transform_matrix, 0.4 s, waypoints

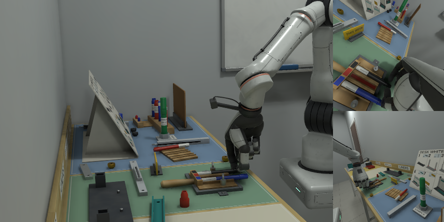R 403 206 14, -1 27 -96, 6 -96 -27, 11, tips 24 43 154, 25 90 156, 9 61 97, -14 58 86, -31 57 76. Base. Camera 682 1458 483, -5 -98 -21, -100 6 -3
matrix: 0.998 0.057 -0.008 0.403 0.057 -0.961 0.271 0.206 0.008 -0.271 -0.963 0.014; gripper: 0.011; thumb: 0.024 0.043 0.154; index: 0.025 0.090 0.156; middle: 0.009 0.061 0.097; ring: -0.014 0.058 0.086; little: -0.031 0.057 0.076
base: 0.000 0.000 0.000

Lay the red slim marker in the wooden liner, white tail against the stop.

matrix: 0.998 0.057 -0.008 0.403 0.057 -0.961 0.271 0.206 0.008 -0.271 -0.963 0.015; gripper: 0.013; thumb: 0.024 0.042 0.154; index: 0.025 0.091 0.156; middle: 0.009 0.062 0.104; ring: -0.014 0.058 0.090; little: -0.031 0.056 0.082
